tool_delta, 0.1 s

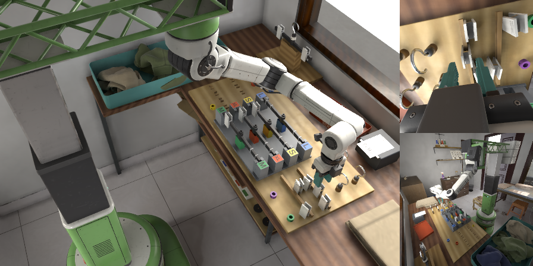R 402 1118 767, 0 100 0, -89 0 -45, 34. Base. Camera 1223, -1 75 66, 100 2 0

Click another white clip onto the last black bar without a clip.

R500500517500500500494 B500500500
